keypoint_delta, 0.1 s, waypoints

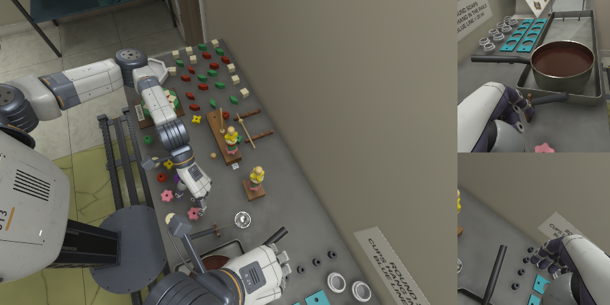R 39 495 2, 0 100 0, 93 0 37, 70, tips 15 5 124, 21 89 126, 4 90 126, -12 90 121, -28 92 108. L -122 661 158, -26 89 -39, -82 1 57, 40, tips 15 -9 125, 15 -84 125, 6 -43 74, -10 -40 66, -22 -39 59. Camera 773, -1 89 45, 100 1 0

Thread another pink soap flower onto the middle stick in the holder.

R500500500505500502497500499t500500501i500500500m500500500r500500500l500500500 L499556495500504514506505507t500501500i501500501m500499500r500500500l500500499
